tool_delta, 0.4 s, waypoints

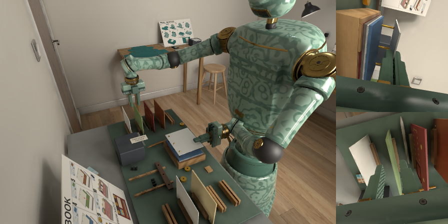R -185 546 934, 0 100 0, 91 0 41, 26. L 113 613 707, -91 4 -41, -4 -100 -1, 1. Base. Camera 699, -1 54 84, 100 2 0

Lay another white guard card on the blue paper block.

R501501534500500500492 L500490501508500500499 B500500500
